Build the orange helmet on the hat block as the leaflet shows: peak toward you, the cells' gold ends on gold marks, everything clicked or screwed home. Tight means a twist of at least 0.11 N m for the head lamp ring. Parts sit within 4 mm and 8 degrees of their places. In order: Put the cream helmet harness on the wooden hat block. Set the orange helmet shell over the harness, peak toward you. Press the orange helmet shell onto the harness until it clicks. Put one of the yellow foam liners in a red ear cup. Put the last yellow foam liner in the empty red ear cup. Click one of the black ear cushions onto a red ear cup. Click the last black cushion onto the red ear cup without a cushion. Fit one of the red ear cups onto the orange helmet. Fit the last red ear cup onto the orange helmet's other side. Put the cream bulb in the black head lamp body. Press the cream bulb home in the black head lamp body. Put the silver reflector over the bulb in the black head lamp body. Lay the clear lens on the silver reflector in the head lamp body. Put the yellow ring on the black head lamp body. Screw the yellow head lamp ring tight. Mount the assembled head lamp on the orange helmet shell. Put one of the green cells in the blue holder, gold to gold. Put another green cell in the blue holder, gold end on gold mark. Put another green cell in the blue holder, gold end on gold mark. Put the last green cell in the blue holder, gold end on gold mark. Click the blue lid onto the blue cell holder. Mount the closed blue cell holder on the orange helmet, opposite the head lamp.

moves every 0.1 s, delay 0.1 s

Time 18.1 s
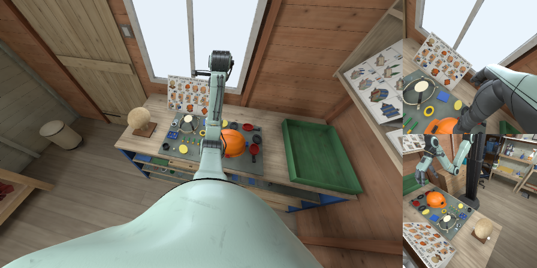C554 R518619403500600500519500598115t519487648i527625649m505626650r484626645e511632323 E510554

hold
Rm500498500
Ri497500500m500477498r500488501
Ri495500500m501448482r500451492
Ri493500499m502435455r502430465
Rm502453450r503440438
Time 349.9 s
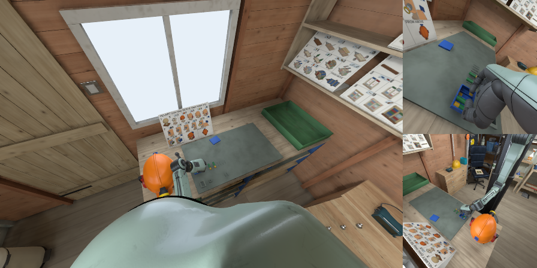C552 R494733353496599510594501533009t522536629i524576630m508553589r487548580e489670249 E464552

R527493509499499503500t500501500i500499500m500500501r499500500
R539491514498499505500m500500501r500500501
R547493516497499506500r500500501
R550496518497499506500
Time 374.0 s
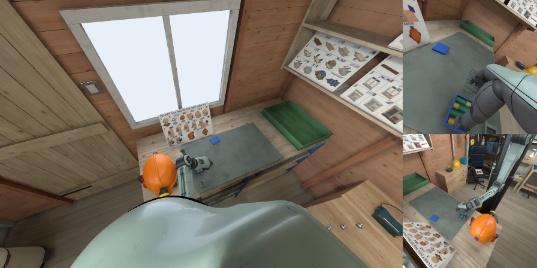C552 R502731357497599511595500530099t522496649i527623650m506605650r487548580e489670252 E464552

Rt498494499m501513500
hold
Rt500501500i500499500m500498500
R501497503500498500500t500505501i500497501m500492500
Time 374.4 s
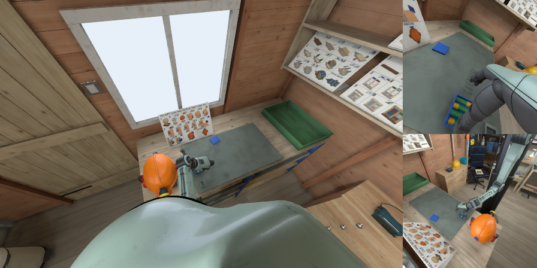C552 R502731357497599511595500530115t520488648i531624650m508625650r487548580e489670252 E464552

R503494507500495500500t500509501i500494500m500489500
R506489514499489500500t500510501i500493500m500489500
R509484521499484500500t500511500i500491499m500489500
R512479526499480499500t500511500i500491500m500489500
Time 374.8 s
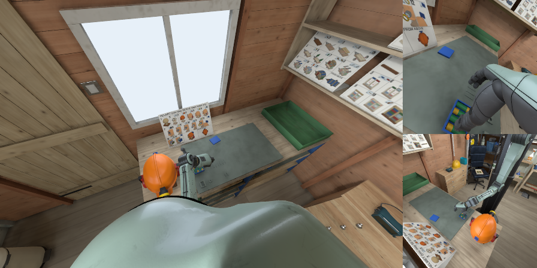C552 R504727361495599509591501542096t520498649i530615651m508612650r487548580e490669253 E464552

R513477530499477499500t500510500i500491500m500495500
R513476532499475499500t500504500i500497500m500496500
R514475532500475499500t500503500i500498500
R514475531500476499500i501497500
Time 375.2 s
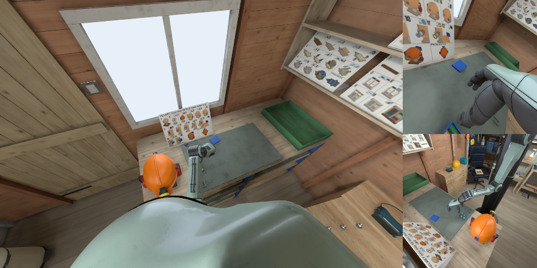C552 R509719373494600505573501568078t520508649i530606650m508604650r487548580e491668260 E464552

R514475531500475499500
R514475532500474498500
R514474533500474498500t500502500i500501500m500499500
R514473535500474499500t499499500m501500500
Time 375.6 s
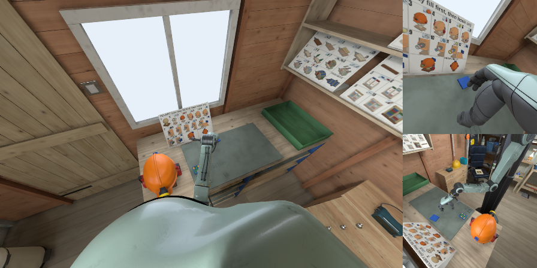C552 R516706388495600502537500593075t520509649i531603650m508603650r487548580e496665272 E464552

R515472535500473499500t499500500i500501500m500499500
R515472535500472499500t500504500i499498500m500498500r500500498
R515472536501472499500t500507500i499496500m500496499r500500496
R514473534501473499500m500497499
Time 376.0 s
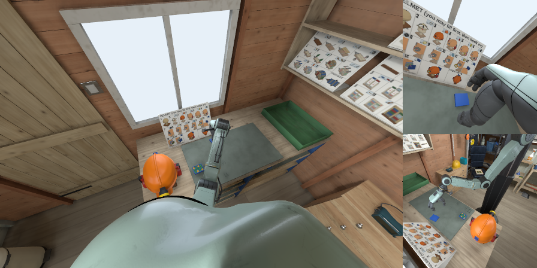C552 R523694404497600499495501600072t520511649i531603650m508601650r487548579e505656291 E464552

R513475531501475498500t500497500i500500499m500502500r500500502
R512477528501478499500
R511479525500480499500
R509482522501483499500
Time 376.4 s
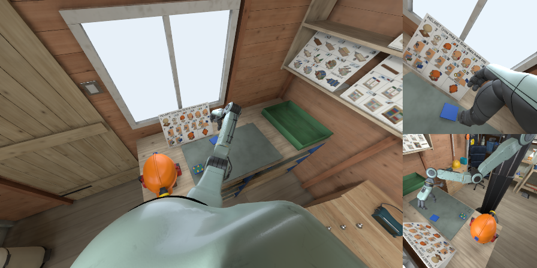C552 R529683417499600499459500591072t519511649i530602650m508602650r487548579e516640310 E464552

R506488515501489500500m500501500
R504493507501494500500
R501496503
hold
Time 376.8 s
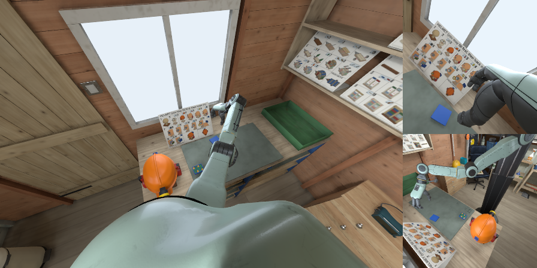C552 R532679423500600500445500584074t519510649i530602649m508603650r487548580e521626320 E464552

R499500499500500500500
hold
R500501500
R500504500e500503501
